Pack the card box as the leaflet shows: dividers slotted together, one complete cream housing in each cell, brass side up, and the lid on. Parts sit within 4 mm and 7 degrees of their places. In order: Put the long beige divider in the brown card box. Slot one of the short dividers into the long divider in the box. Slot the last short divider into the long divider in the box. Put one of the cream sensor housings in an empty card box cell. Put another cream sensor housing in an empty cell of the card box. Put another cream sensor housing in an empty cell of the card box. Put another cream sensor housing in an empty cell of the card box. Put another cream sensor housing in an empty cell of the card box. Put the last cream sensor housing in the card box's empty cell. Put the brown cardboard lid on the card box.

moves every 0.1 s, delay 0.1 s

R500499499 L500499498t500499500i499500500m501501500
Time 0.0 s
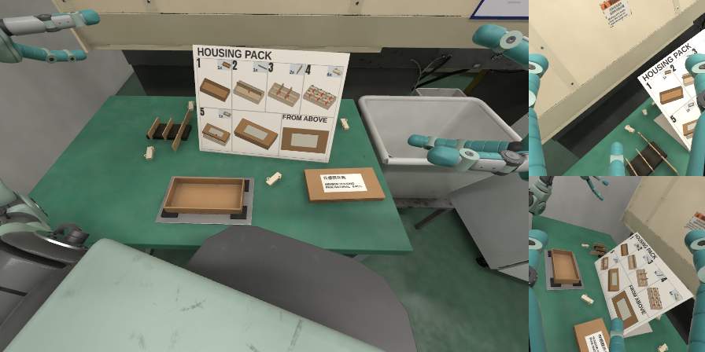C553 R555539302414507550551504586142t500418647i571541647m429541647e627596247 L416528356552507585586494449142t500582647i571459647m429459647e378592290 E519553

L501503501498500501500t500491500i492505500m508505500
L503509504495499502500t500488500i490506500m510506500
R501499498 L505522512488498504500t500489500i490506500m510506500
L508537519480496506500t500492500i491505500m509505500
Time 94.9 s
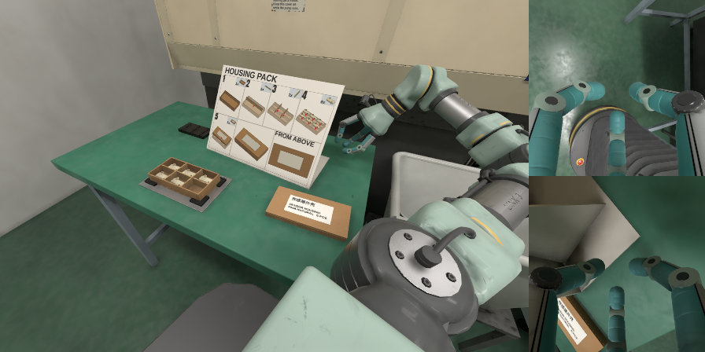C541 R564589395445582515577557470030t500477646i520511647m480512647e612557319 L373593240483584551500448585031t500523646i520488647m480488646e385553140 E452541

R458512573503508502500
R453511571505510503500
R451512567506511503500
R451513562507511504500
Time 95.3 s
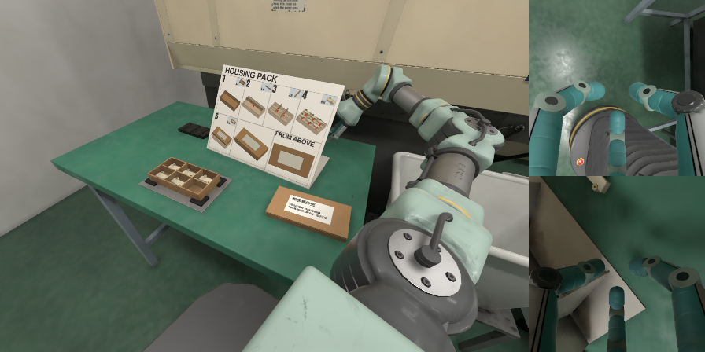C541 R552594420444580520573559465030t500477646i520511647m480512647e596555339 L373593240483584551500448585031t500523646i520488647m480488646e386553140 E452541

R456513550506509504500
R466511536505507503500
R478508521504505502500
R488503510
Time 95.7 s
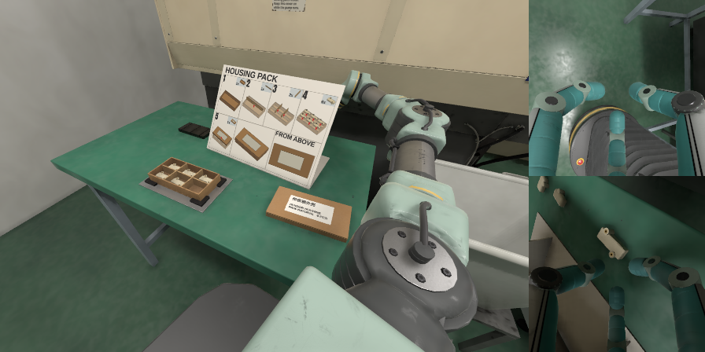C541 R538598438443577530566564462030t500477646i520511647m480512647e582554350 L373593240483584551500448585031t500523646i520488647m480488646e386553140 E452541

R495500503
hold
hold
hold
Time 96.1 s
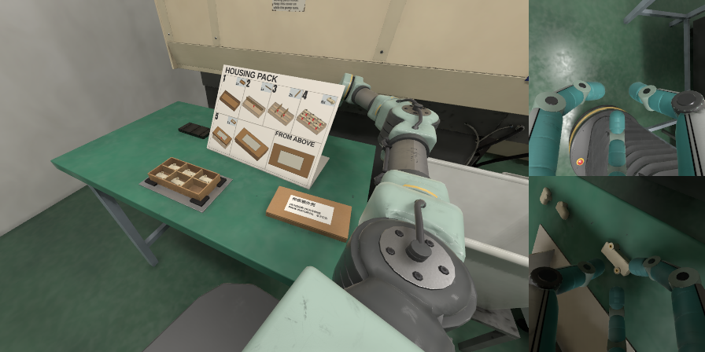C541 R535600441443575534565566461030t500477646i520511647m480512647e579555352 L373593240483584552500448585031t500523646i520488647m480488646e386553140 E452541

hold
hold
R499498498
R498497498
R498497499
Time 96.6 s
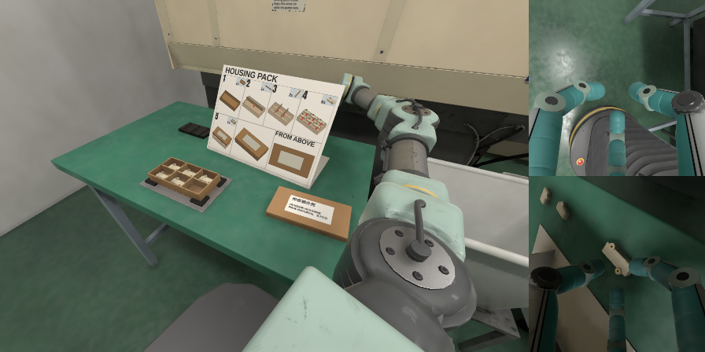C541 R535600441443575534565566461030t500477646i520511647m480512647e579555352 L373593240483584551500448585031t500523646i520488647m480488646e386553140 E452541

hold
hold
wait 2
R497499501
R495501503
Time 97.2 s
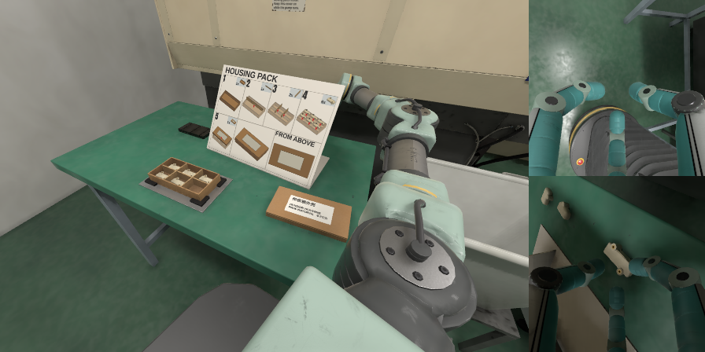C541 R534599441443575534565566461030t500477646i520511647m480512647e579555352 L373593240483584551500448585031t500523646i520488647m480488646e386553140 E452541

R493504505
R494507504
R496509503
R498509501
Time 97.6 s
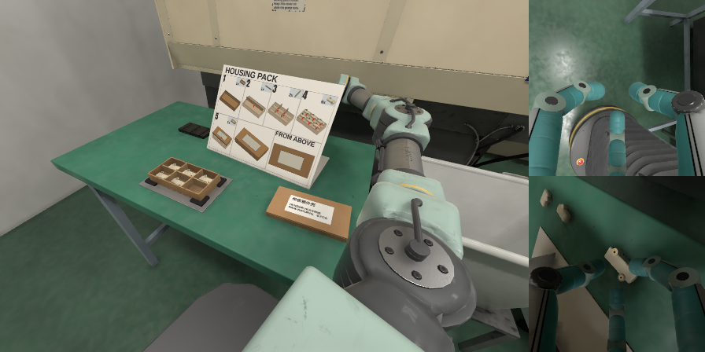C541 R533601443443575534565566461030t500477646i520511647m480512647e576555353 L373593240483584551500448585031t500523646i520488647m480488646e386553140 E452541

R500508499
R500506499t500504500i496498500m504498500
R500504498t500511500i490495500m510494500
R500503499t500503499i495498498m505497498
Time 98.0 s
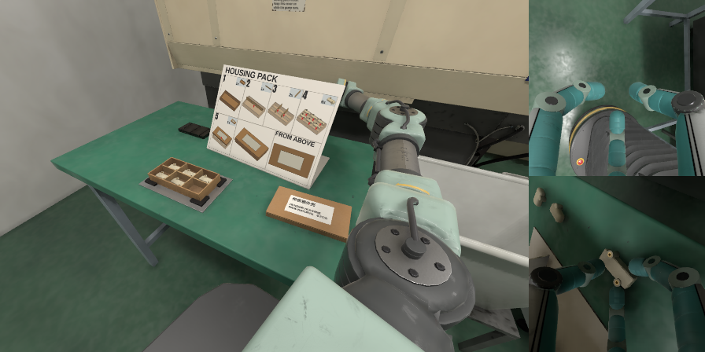C541 R532604443443575534565566461029t500477646i520511647m480511647e575556354 L373593240483584551500448585031t500523646i520488647m480488646e386553140 E452541

Rt500502500i498499500m502499500
Rt500501500i497499499m503500499
R500499498t500507498i491496497m509496497
Rt500511496i485493493m515493493
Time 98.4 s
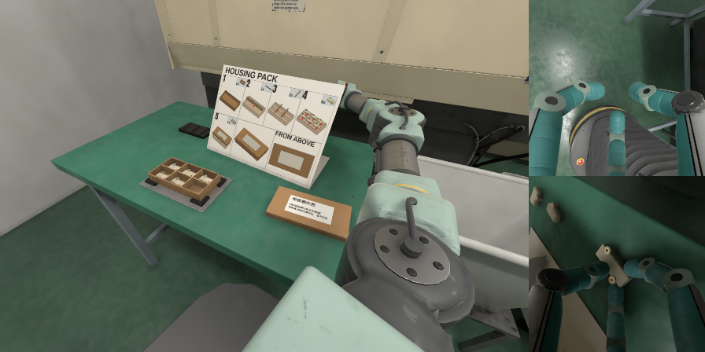C541 R532606444443575534565566461019t500483646i516508646m484508646e575557354 L373593240483584552500448585031t500523646i520488647m480488646e386553140 E452541

Rt500512494i482491490m518491490
Rt500508496
hold
R503494496i484496492
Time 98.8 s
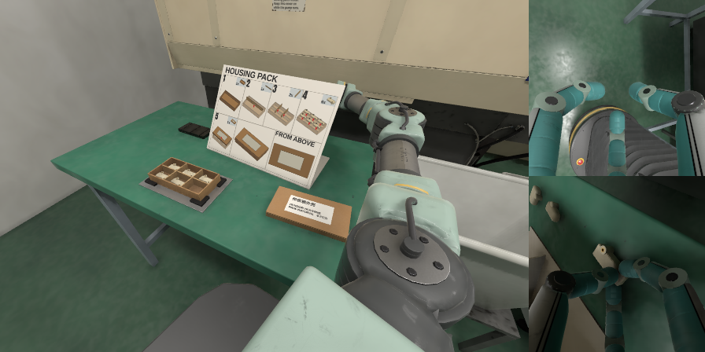C541 R532606443444575534565566461008t500493642i514503645m485504646e575557354 L373593240483584551500448585031t500523646i520488647m480488646e386553140 E452541

R507489492500500499500
R518481481500500498500
R531476466500501496500
R543473451499501495500
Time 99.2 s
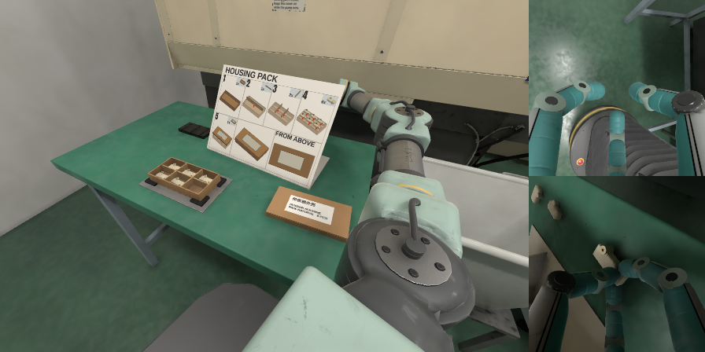C541 R534603441444576534565565461008t500493642i514503645m485504646e579556352 L373593240483584551500448585031t500523646i520488647m480488646e386553139 E452541

R549475441499501494500
R549477434498500494500e556504448 Le498500502
R546480430498499495500e552505445
R540482426497498496500e546506443
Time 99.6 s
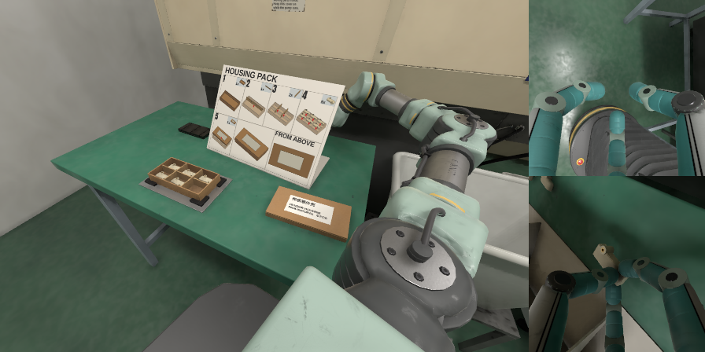C541 R549596424450580534569560460008t500493642i514503645m485504646e599555337 L373593240483584552500448585031t500523646i520488647m480488646e386553140 E452541

R535483423496497497500e541502442
R528483420495495499500e535502442
R521484418494494501500e530501443
R511484416494492502500e525502444
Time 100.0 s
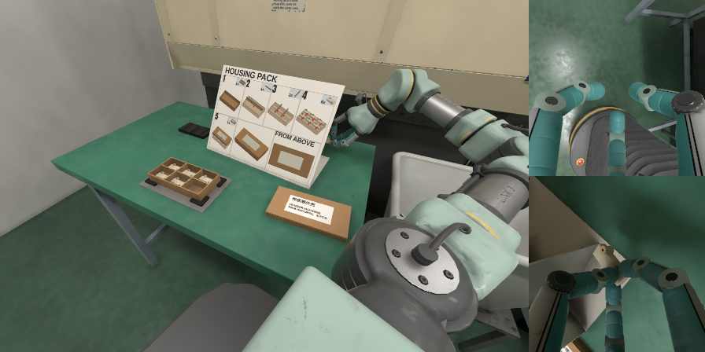C541 R562590399452583530572556460008t500493642i514503645m485504646e614556317 L373593240483584552500448585031t500523646i520488647m480488646e386553140 E452541

R502485416494491503500
R489487418494491504500
R475489422494491505500
R458491432494491505500e505509478
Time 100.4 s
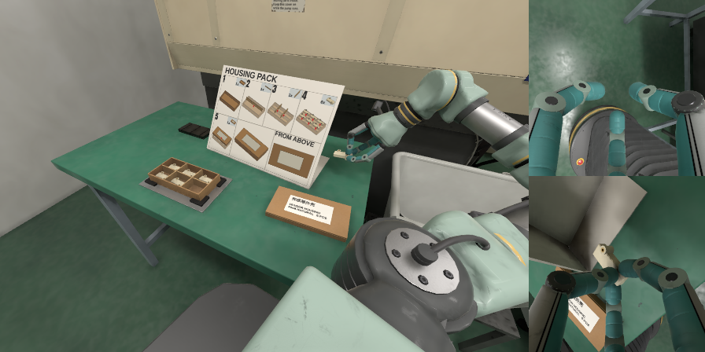C541 R564586371448583521574556463008t500493642i514503645m485504646e622557298 L373593240483584552500448585031t500523646i520488647m480488646e385553140 E452541

R441494446495492504500e499513502
R428498464497494502500e493511527
R420501479499496501500e485505549
R416502491500497500500e477497566
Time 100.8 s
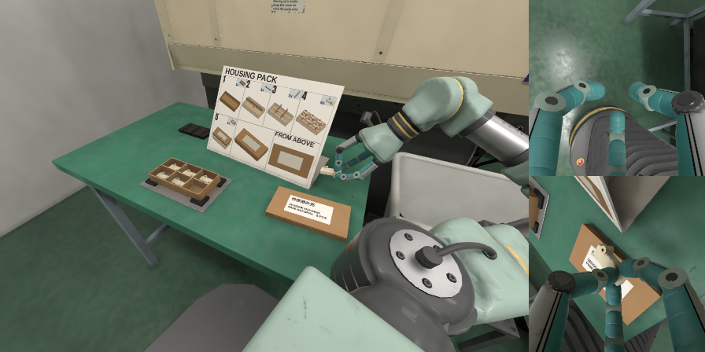C541 R546584352443581513575557466008t500493642i514503645m485504646e622561295 L373593240483584552500448585031t500523646i520488647m480488646e385553141 E452541

R415503498500498500500e468492576
R415503503501499499500e456486583
R415504505e447484583
R415504506502500499500
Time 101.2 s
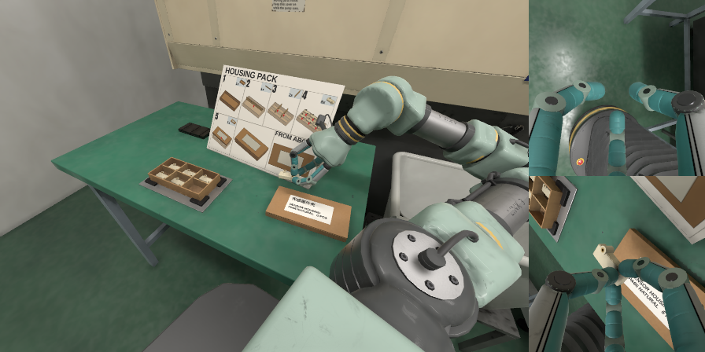C541 R518585350444582511576556468008t500493642i514503645m485504646e613559318 L373593240483584551500448585031t500523646i520488647m480488646e385553140 E452541

R415504506
R415503506502501500500
R415504506502501500500
R417506506e414489549
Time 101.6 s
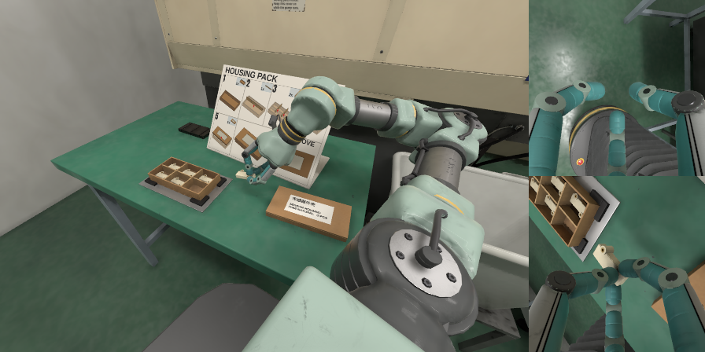C541 R489587353445583512577555469008t500493642i514503645m485504646e590553344 L373593240483584551500448585031t500523646i520488647m480488646e386553140 E452541

R421509505502501499500
R435511504i484497492
R454513502
R475512502
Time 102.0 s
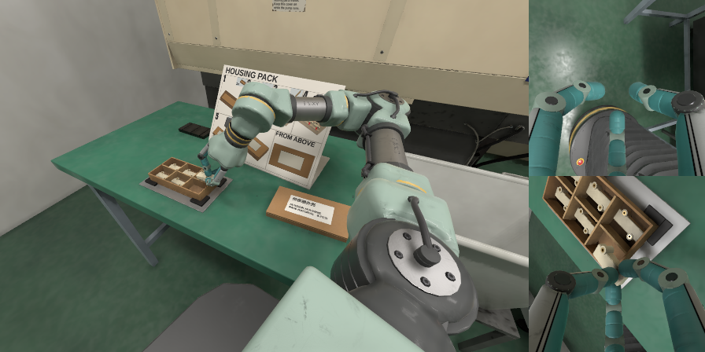C541 R463590354447583514578555469008t500493642i514503645m485504646e563550359 L373593240483584552500448585031t500523646i520488647m480488646e386553140 E452541

R490507501
hold
hold
hold
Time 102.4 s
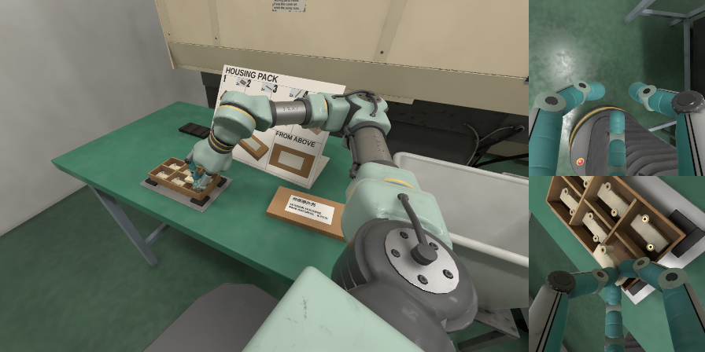C541 R456593355447583515578555469008t500493642i514503645m485504646e556551361 L373593240483584552500448585031t500523646i520488647m480488646e386553140 E452541

hold
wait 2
R502499500
R502499501
hold
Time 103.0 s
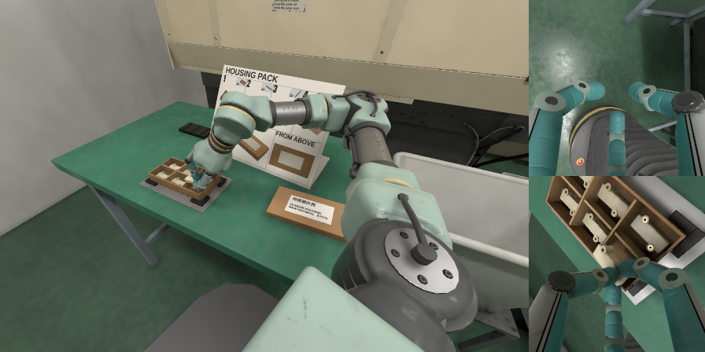C541 R456593355447583515577555469008t500493642i514503645m485504646e556551361 L373593240483584552500448585031t500523646i520488647m480488646e386553140 E452541

Ri483497492
hold
hold
R500499500497500494500
R498499500493500487500
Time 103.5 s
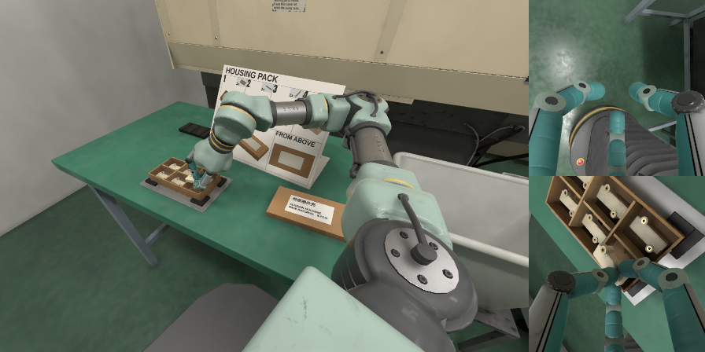C541 R456594355447583515578555469008t500493642i514503645m485504646e556551361 L373593240483584552500448585031t500523646i520488647m480488646e386553140 E452541

R496500501489500481500
R494502501488500478500
R493504502488500477500
R493505502489500476500
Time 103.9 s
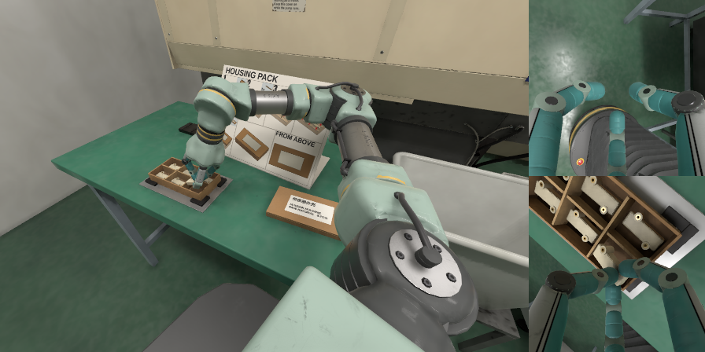C541 R455595356465594504587534464008t500493642i514503645m485504646e547548363 L373593240483584552499448585031t500523646i520488647m480488646e386553140 E452541

R493505503490500478500
R493505503491500480500t500502499i488497495m514496494
R494504503493500485500t500501499i496499498m505498498
R496503502496500490500t500499500i501500500m499500500
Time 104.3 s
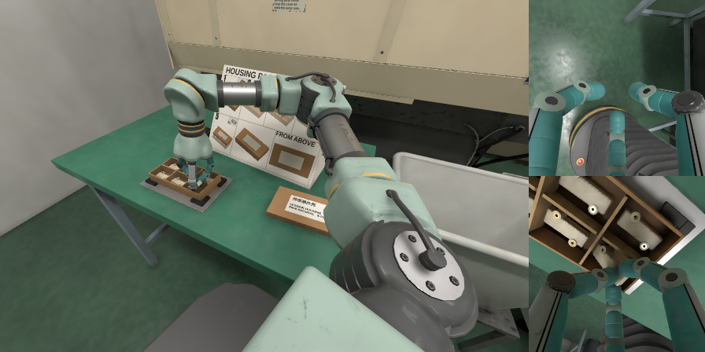C541 R453597356490599492592506462009t500493642i514503646m485504646e531543363 L373593240483584552499448585031t500523646i520488647m480488646e386553140 E452541

R498501500498500495500t500498500i502501500m498501500
R500500500t500496501i502502500m497502500
Rt500495501i503502500m497502500
hold
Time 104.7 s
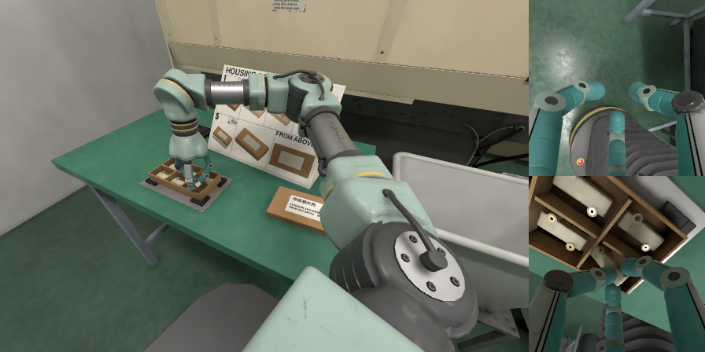C541 R453598357497599489592499462014t500490643i516504646m482505646e525541362 L373593240483584552500448585031t500523646i520488647m480488646e387553140 E452541

Rt500495501i502503500m499502500
Rt500495502m500502500
Rt500495502i501503501m501502500
hold
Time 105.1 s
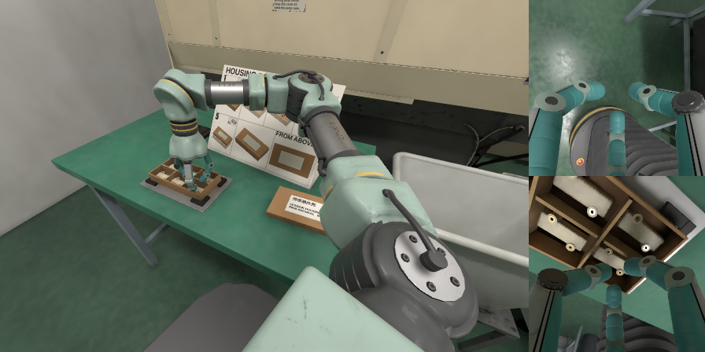C541 R453598357497599490592499462021t500485644i518507646m481508646e525541362 L373593240483584552499448585031t500523646i520488647m480488646e387553140 E452541

R502494499500500501500m500501500
R505483499501499502500
R512473498505495506500t500492501i505505500m495504500
R525469495511488512500t500483501i512509500m488509500
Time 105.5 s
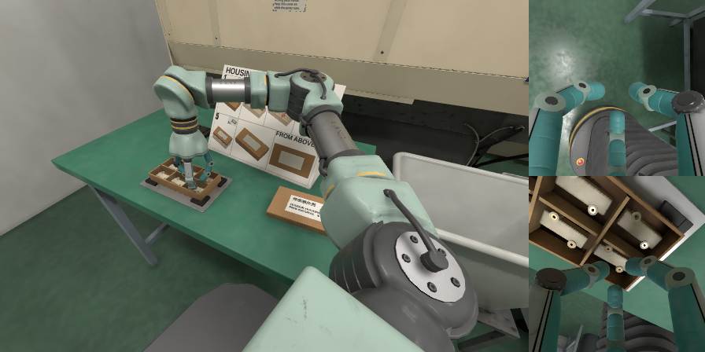C541 R453595357496599490593500462023t500482645i519508646m481509646e526541362 L373593240483584552499448585031t500523646i520488647m480488646e387553140 E452541

R540472492517481518500t500475501i519513500m481513500
R554476490522474520500t500472500i523515500m477515500
R562480489525470520500t500472500i525515500m475515500
R565484488526468515500t500472500i525515500m475515500
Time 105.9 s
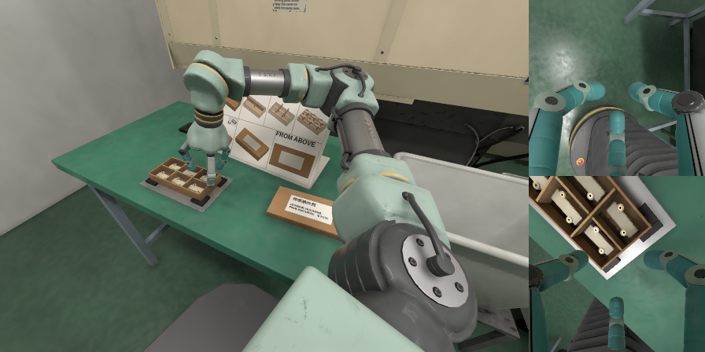C541 R466586355476597507596524486074t500454646i539522647m461522647e545539362 L373593240483584552500448585031t500523646i520488647m480488646e387553140 E452541

R565489488524468510500t500474501i525515500m475514500
R565493488522468503500t500479500i521512499m479512499
R564497489519469498500t500488500
R564501489516469492500t500492499
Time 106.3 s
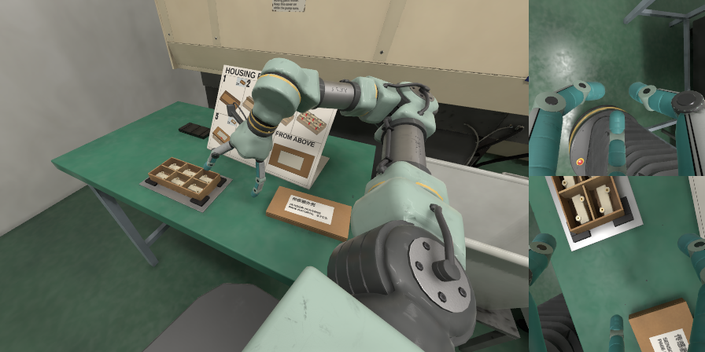C541 R487582352460589522589533530140t500423647i568539647m432539647e574545354 L373593240483584552500448585031t500523646i520488647m480488646e386553140 E452541

R563505489513468487500m499501500
R563508490509468482500t500498499
R562512490504467478500t500501500
R562516490498467474500t500501500
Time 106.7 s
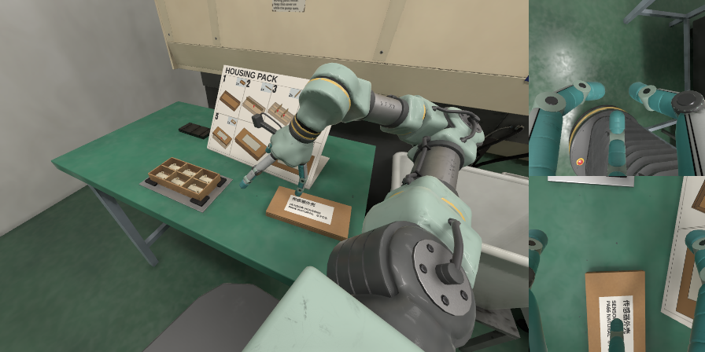C541 R508584348465591521575513565142t500418646i571541646m429541646e593553342 L373593240483584552500448585031t500523646i520488647m480488646e386553140 E452541

R559520491493467472500e514509486
R552523492490470473500e505503494
R541524494489476477500e501500498
R526521496492485484500e499498500
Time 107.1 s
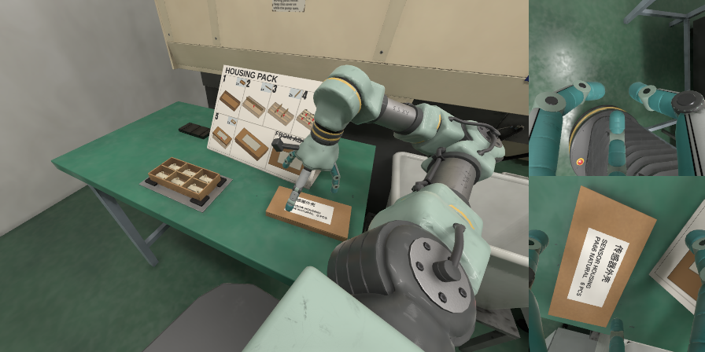C541 R528592345489599506548500588142t500418646i571541646m429541646e600557336 L373593240483584552500448585031t500523646i520488647m480488646e386553140 E452541

R514516497495492491500e499501500
Re499500501
R502503499
hold
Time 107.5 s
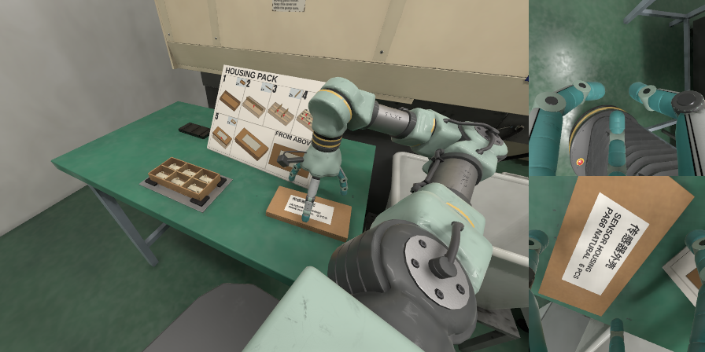C541 R533597344499600499539501592142t500418646i571541646m429541646e600557335 L373593240483584552500448585031t500523646i520488647m480488646e386553140 E452541

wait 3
Rt500499500i501501500m499500500
Rt500493497i506504497m494504497
Rt500483490i515509491m485509491
Rt500477484i521512485m479512485
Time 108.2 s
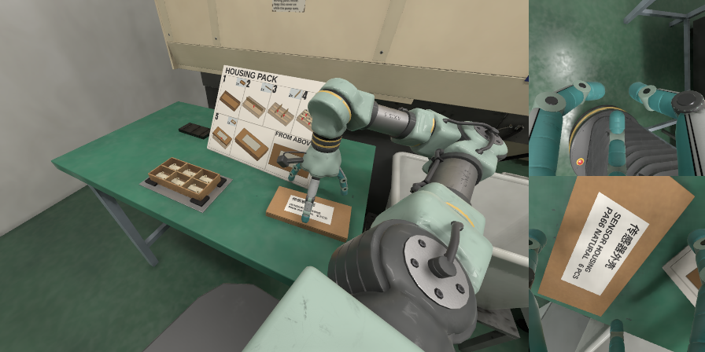C541 R533597344500600500539501592142t500415645i574543645m426543645e600557335 L373593240483584552500448585031t500523646i520488647m480488646e386553140 E452541

Rt500479484i519511485m481511485
Rt500488489m488507489
hold
hold
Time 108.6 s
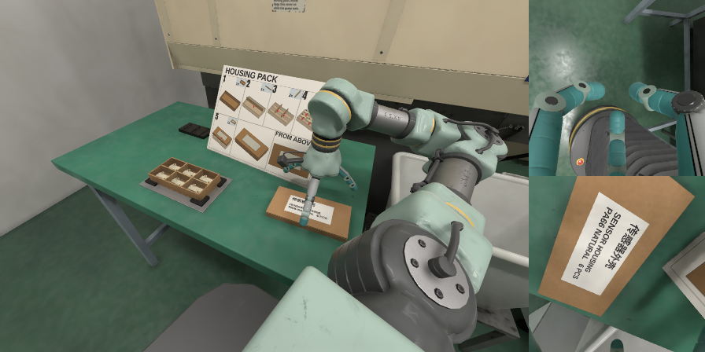C541 R533597344500600500539501592142t500392628i594555630m406554630e600557335 L373593240483584552500448585031t500523646i520488647m480488646e386553140 E452541

hold
R500504499t500507506i494496504m506496504
R500509499t500513511i489493508m511493508
R500516499m511493508
R501519499t500512509i490494508m511494508
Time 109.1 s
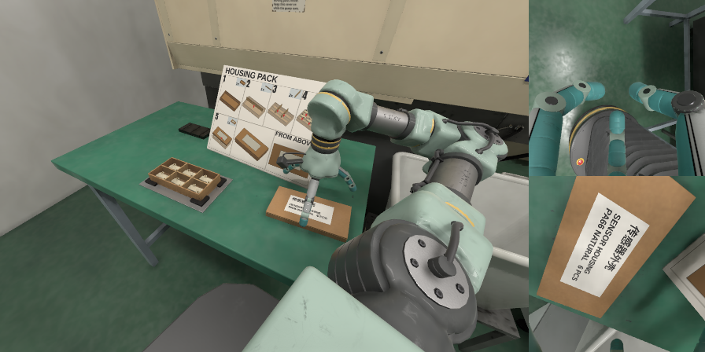C541 R533599344500600500539501592142t500397632i590552633m410552633e600557335 L373593240483584552500448585031t500523646i520488647m480488646e386553140 E452541

R501518499t500503502i497499502m503499502
R501514499t500505503i493497504m506497504
R500509500t500505503i494497504m505497504
R500505500t500510506i490494507m509494507
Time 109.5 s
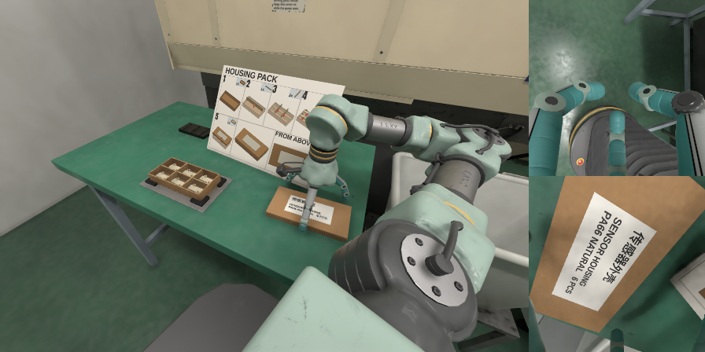C541 R533605344500600499539501592142t500407639i582547639m418547639e601558334 L373593240483584552500448585031t500523646i520488647m480488646e386553140 E452541

Rt500509506m509495507
R501500499t500509504i491495505m509495505
Rt500507502i491495503m511494503
Rt500507501i491495502m511494501
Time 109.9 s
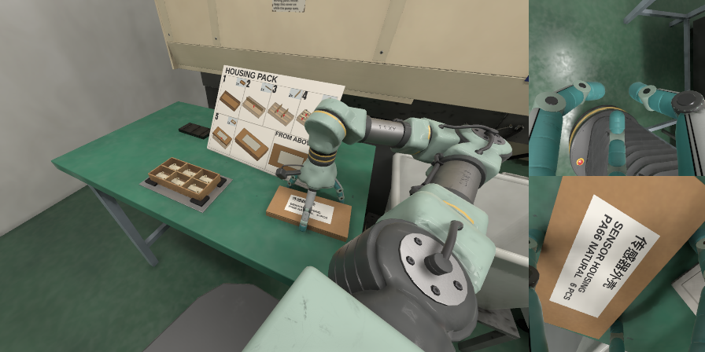C541 R533606344500600500539501592142t500417646i572542645m428542646e602558334 L373593240483584552500448585031t500523646i520488647m480488646e386553140 E452541

Rt500500499m506497500
Rt500499500i496496502m501498502
Rt500504502i492493504m505495504
Rt500507503i486491505m512492505
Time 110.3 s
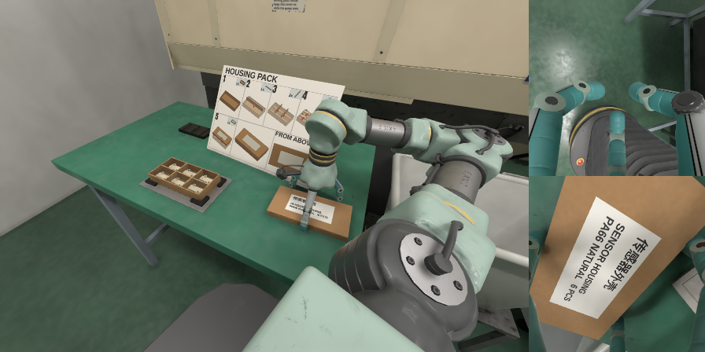C541 R533607344500600500539501592139t500418645i565539647m436538647e602558334 L373593240483584552500448585031t500523646i520488647m480488646e386553140 E452541

R499492500
R497481500t500514505i486490501m514491501
R486473504t500515505i492491500m509492500
R470472510500501500500t500516505i496491499m504492499
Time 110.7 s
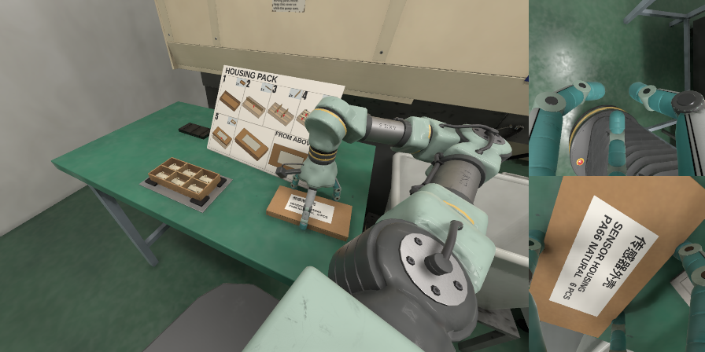C541 R533604344500600500539501592127t500418646i556536650m444535651e601558334 L373593240483584552500448585031t500523646i520488647m480488646e386553140 E452541

R451476517t500513504i498489500m500492499
R434480522500502500500i498488501m500491500
R424484525i498487501m499490500
R420486526500502501500e422476541
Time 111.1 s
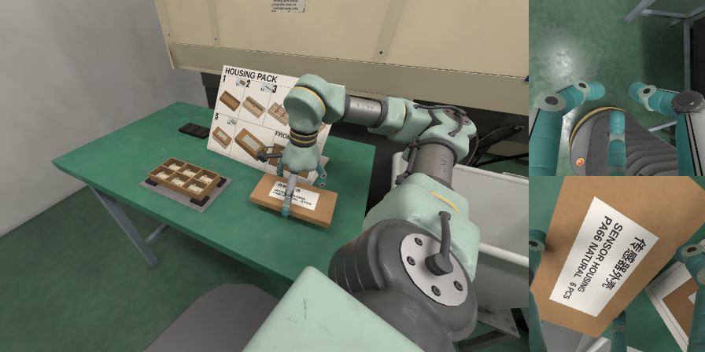C541 R519596349500600499540501592126t500417646i555536649m446535649e587552347 L373593240483584552500448585031t500523646i520488647m480488646e386553140 E452541

R419488526i499488501m498490501
R419489527500502501500
R419491527i501488500m498490500
R419493527500502501500
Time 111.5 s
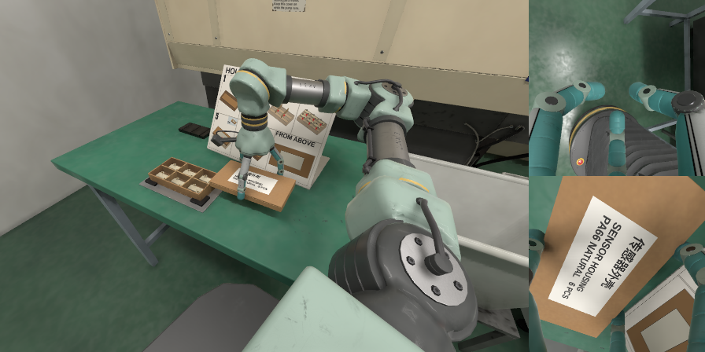C541 R492592358500600499542501591126t500416646i555535649m445533649e561544359 L373593240483584551500448585031t500523646i520488647m480488646e386553140 E452541

R419495527
R420496527501502502500
R425499526
R433502524t500516505m497491500
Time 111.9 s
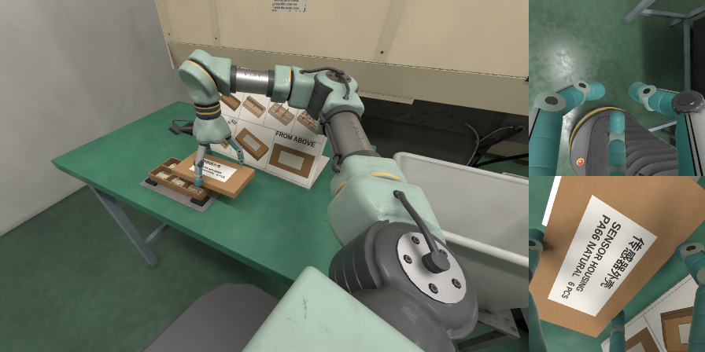C541 R464590368499600498544502590126t500416646i556534649m445533649e534541363 L373593240483584551499448585031t500523646i520488647m480488646e386553140 E452541

R449506518501501501500
R469510512
R486509506
R497506503
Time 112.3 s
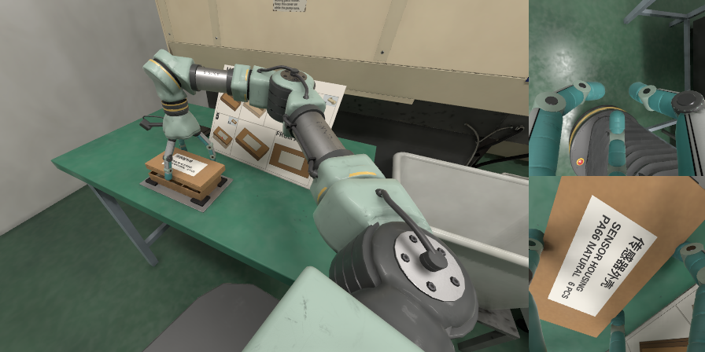C541 R445592374499600498545502589126t500416646i556534648m445533649e515540360 L374593240483584552499448585031t500523646i520488647m480488646e387553140 E452541

hold
hold
hold
hold
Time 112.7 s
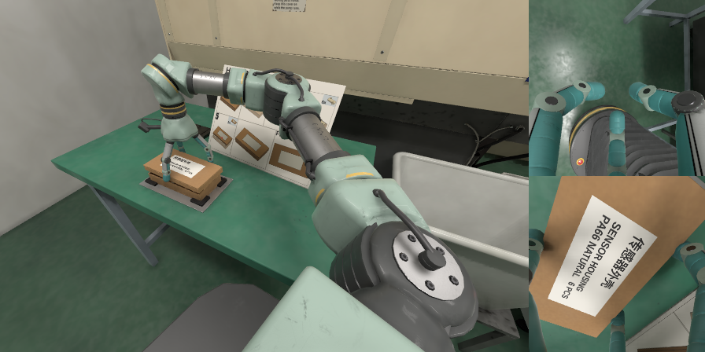C541 R443594375498600499545502589126t500416646i556534648m445533649e513541360 L373593240483584552500448585031t500523646i520488647m480488646e387553140 E452541

R501501501498499501500
R501504502497498502500
R501507502
R500507501498499501500
R498505499
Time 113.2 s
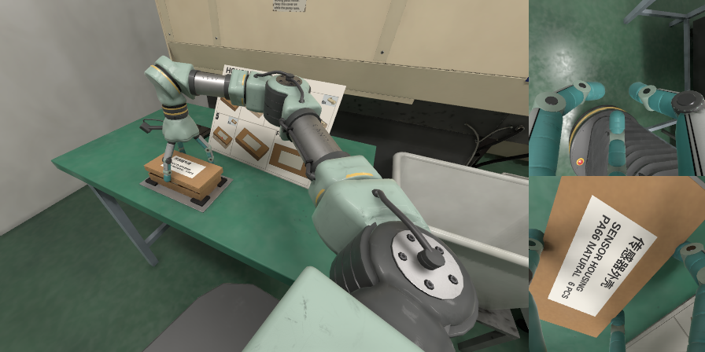C541 R443595375497600496544505590126t500416646i556534648m445533649e514542361 L373593240483584552499448585031t500523646i520488647m480488646e387553140 E452541

R497503498
R497501498501500499500t501517505
R499501498
R500502499502500498500
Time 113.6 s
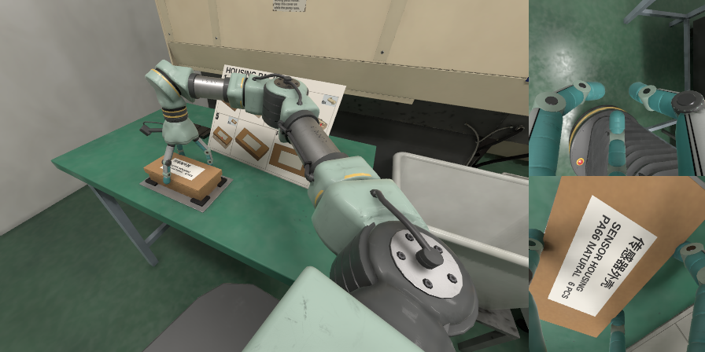C541 R442597375497600496543505590126t500416646i556534648m445533649e512544360 L373593240483584552499448585031t500523646i520488647m480488646e387553140 E452541

R501504499502500497500
R502506499
R502506500t500513504i498495500m498493500
R502506500t500504502i500497500m499498500
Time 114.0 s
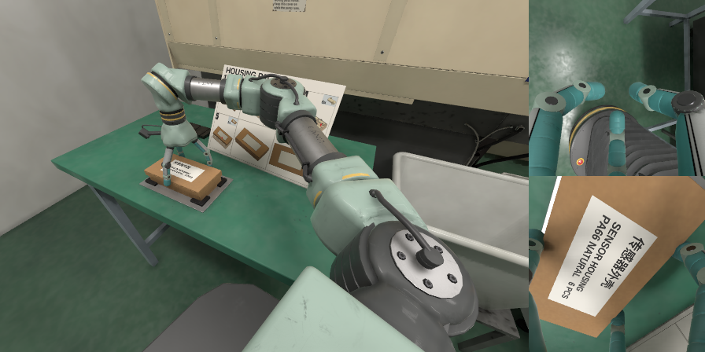C541 R442599375500600498543502590126t500416646i556535648m445533649e511543360 L373593240483584552500448585031t500523646i520488647m480488646e387553140 E452541

R502505500t500499500i501500500m499500500
Rt500498499i503500500m498501500
R501501499t500498500i504501501m497502501
Rt500497499i505501500m496502500
